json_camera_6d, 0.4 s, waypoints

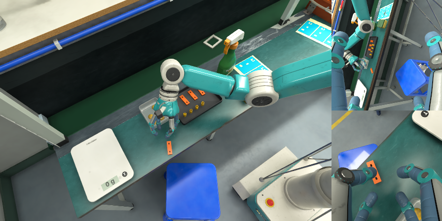R -8 73 658, -12 90 42, -47 -43 77, 43, tips 0 -28 123, 28 0 123, 0 28 123, -29 0 123. L 398 324 240, -7 -55 83, 98 10 15, 126, tips 0 73 123, 73 0 123, 0 -73 123, -73 0 123. Camera 683, -6 -48 -88
{"right": {"position": [-0.008, 0.073, 0.658], "rotation": [-0.873, 0.104, -0.476, -0.471, -0.429, 0.771], "gripper": 0.043, "thumb": [0.000, -0.028, 0.123], "index": [0.028, 0.000, 0.123], "middle": [0.000, 0.028, 0.123], "ring": [-0.029, 0.000, 0.123]}, "left": {"position": [0.398, 0.324, 0.240], "rotation": [0.165, -0.832, -0.530, 0.984, 0.101, 0.149], "gripper": 0.126, "thumb": [0.000, 0.073, 0.123], "index": [0.073, 0.000, 0.123], "middle": [0.000, -0.073, 0.123], "ring": [-0.073, 0.000, 0.123]}}

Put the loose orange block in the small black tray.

{"right": {"position": [0.012, 0.111, 0.658], "rotation": [-0.742, 0.270, -0.614, -0.670, -0.241, 0.703], "gripper": 0.043, "thumb": [0.000, -0.028, 0.123], "index": [0.029, 0.000, 0.123], "middle": [0.000, 0.028, 0.123], "ring": [-0.029, 0.000, 0.123]}, "left": {"position": [0.398, 0.324, 0.240], "rotation": [0.166, -0.832, -0.530, 0.984, 0.101, 0.149], "gripper": 0.126, "thumb": [0.000, 0.073, 0.123], "index": [0.073, 0.000, 0.123], "middle": [0.000, -0.073, 0.123], "ring": [-0.073, 0.000, 0.123]}}
